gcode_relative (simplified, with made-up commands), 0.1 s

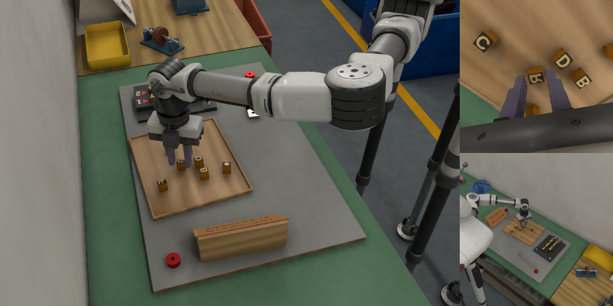R 754 21 48, 0 0 -100, -89 46 -1, 28. Base. Camera 822 780 772, -17 -71 -68, -96 26 -3

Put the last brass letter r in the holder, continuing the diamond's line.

G91 G1 X-0.2 Y0.1 Z-0.8 A0.0 B0.0 C0.0 S24.2
